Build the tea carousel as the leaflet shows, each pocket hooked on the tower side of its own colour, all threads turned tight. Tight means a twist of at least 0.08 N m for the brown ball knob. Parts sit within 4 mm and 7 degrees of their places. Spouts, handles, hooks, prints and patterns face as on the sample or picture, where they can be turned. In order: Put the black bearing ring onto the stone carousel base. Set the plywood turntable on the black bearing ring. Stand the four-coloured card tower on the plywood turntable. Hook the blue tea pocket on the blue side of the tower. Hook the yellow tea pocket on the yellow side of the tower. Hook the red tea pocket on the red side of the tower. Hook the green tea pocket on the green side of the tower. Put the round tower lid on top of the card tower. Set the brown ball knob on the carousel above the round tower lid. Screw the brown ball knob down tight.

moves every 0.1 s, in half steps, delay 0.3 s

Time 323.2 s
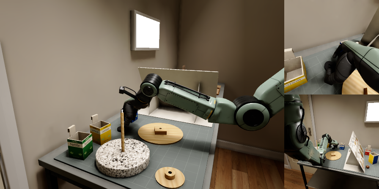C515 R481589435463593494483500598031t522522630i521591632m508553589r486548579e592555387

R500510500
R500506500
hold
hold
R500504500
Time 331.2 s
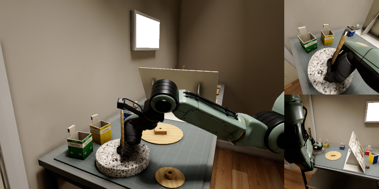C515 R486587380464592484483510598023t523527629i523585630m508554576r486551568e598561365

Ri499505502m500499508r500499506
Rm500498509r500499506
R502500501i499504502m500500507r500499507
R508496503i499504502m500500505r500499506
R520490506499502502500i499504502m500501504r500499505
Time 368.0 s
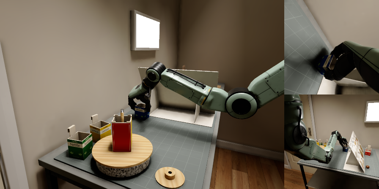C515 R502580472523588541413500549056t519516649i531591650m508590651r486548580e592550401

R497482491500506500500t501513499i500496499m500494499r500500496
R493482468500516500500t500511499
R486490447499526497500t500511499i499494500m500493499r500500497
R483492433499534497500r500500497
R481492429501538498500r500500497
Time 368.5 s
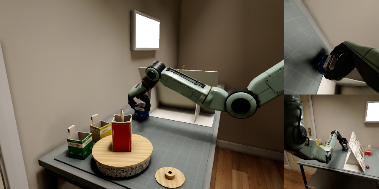C515 R502578471523588540414500551053t520517649i531590650m508589650r486549577e591550400

R484494428499538497500i500495499r500501497
R484494428498536499500r500501497
R483498430498536499500
R481504429498538499500r500501497
R482504432498536499500
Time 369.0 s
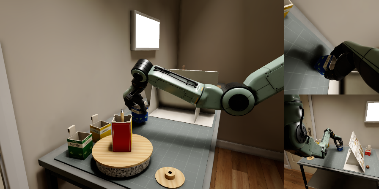C515 R499576452536588530434501575052t520517649i530589650m509588650r486548572e581543391

R485502437498532499500
R491504450498526499500r500502498
R493512464500518500500
R494516481500510500500
R497516493
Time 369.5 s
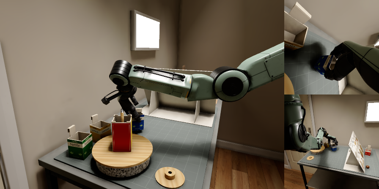C515 R494577433545588515463502593052t520517649i531589650m509588650r486550569e569527383

R500510500
R500506500
hold
hold
R501502503t501509499i499496499
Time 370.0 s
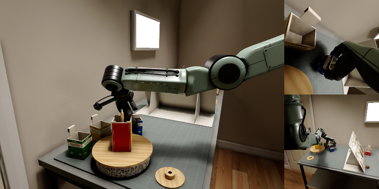C515 R493580427546588511472502596052t520517649i531589650m509588650r486552567e564519381

Rt500504500i500499500m500498500
Rt500501500i500501500m500501500
Rt499500500
Rt500499500i500501500m500501500
Ri500501500m500501500
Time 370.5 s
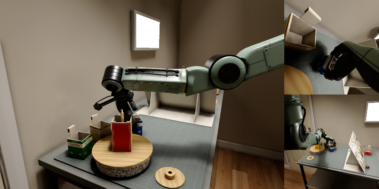C515 R493580427546588511472502596053t520516649i531589650m509588650r486552567e564519381

R500500500t500498500i500503500m500503500
Rt500495500i500507500m500507500r500499502
Rt500492500i500510500m500512500r500497507
Rt500491500i500512500m500513500r500497509
Rt500491500i500512500m499512500r500498508
R500496500t500492500i500510500m499510500r500499506
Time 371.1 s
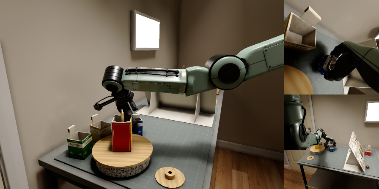C515 R493581427546588511472502596061t519513649i531593650m509593650r486552567e564519381

R496488499t500496500
R494476498
R495460494498496503500t500502500r500500501
R496452488498492506500
R502456487498490506500
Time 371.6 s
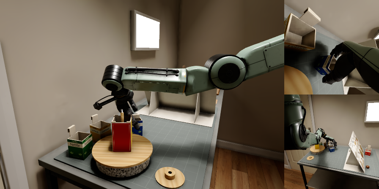C515 R493580427546588511472502596091t519500649i531610650m508610650r486548579e564519381

R507466486497486508500
R510474485496484509500
R512478486496482509500t500501500i500498500m500498500
R513478487495478511500t500504500i500496500m500495500
R514480490491474513500i500496500
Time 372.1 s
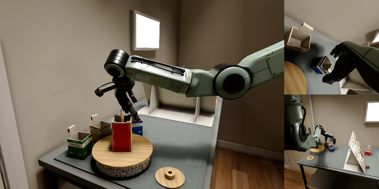C515 R492568424540591513464502593090t519502649i531610650m508611650r486548579e568528380

R509484497491472513500t500504500i500496500m500495500
R505488503491470513500t500504500i500497500
R502492508488470514500t500501500i500499500m500499499
R499496512488472514500t500505500i500498500m500497499r500500499
R500498514487472513500t500501500i500499500m500499500r500500501
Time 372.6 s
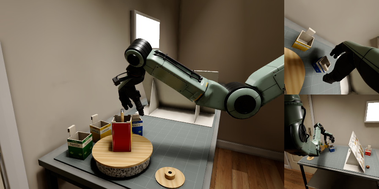C515 R495563421525596515443502582082t519505649i531606650m508606650r486548579e578542380

R500498514487470513500t500502500m500498500r500501500
R501500513485470511500t500499500m500501500r500500501
R500500510485470511500
R502502508483472510500
R503502509483472510500
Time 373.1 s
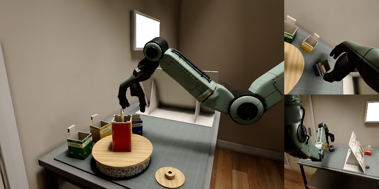C515 R494561424509599509422502562075t519509649i531604650m508603650r486548580e586549387

R503504509483470508500
R503504509483470508500
R500506510481472506500
R499508512482472505500
R498508513482470505500
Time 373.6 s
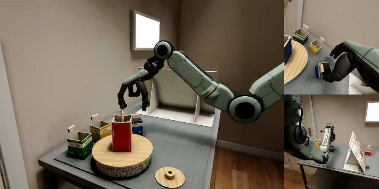C515 R494562426500600495407501536076t519509649i531604650m508604650r486548580e591551396

R498510513481470504500
R498510513480470501500
R498508513480472501500
R498508513482472502500
R499510512483470500500
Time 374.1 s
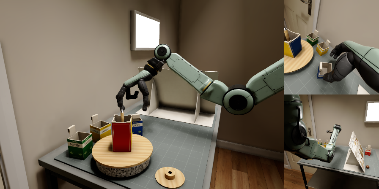C515 R494564428499597477400501508076t519509649i531604650m508604650r486548580e592547406

R499512509484474499500
R498512506487478498500
R501510503494488498500
R500506500
R501504498500500500500
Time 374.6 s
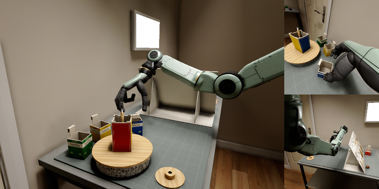C515 R494567431508592462402500479076t519508649i531604650m508604650r486548580e587535416

hold
hold
R499512497
R501524491t500501500i500499500m500498500
R504538488500498500500t500504500i500496500m500495500
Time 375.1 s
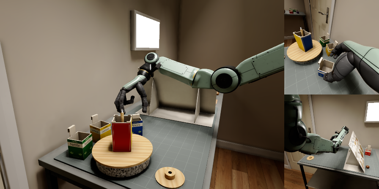C515 R494568431511591459403500474076t519508649i531604650m508604650r486548580e585532418

R504548488
R502542489t500504500i500495500m500495500
R503530492t500504500i500495500m500495500
R501514496t500504500i500495500m500495500
Rt500504500i500495500m500495500
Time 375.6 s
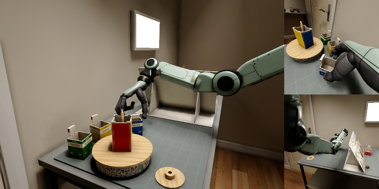C515 R494576429512591459404500473070t519511649i531601650m508600650r486548580e586534417

Rt500504500i500495500m500495500
Rt500504500i500495500m500495500
Rt500504500i500495500m500495500
Rt500500499i500499500m501500500
Rt500505499i500499499m500499499r500500499
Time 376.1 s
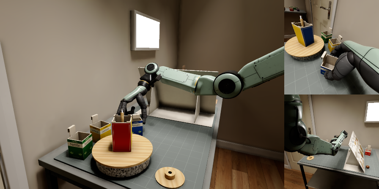C515 R494580427511591459404500473057t519517649i531593650m508593650r486548580e587536416

Rt500509499i500497499m500498499r500500496
Rt501511499i499496499m500496499
R500488500m500495499r500500496
R499476494500502500500t501510499i499494500m500494499r500500497
R494460477500506500500r500500497
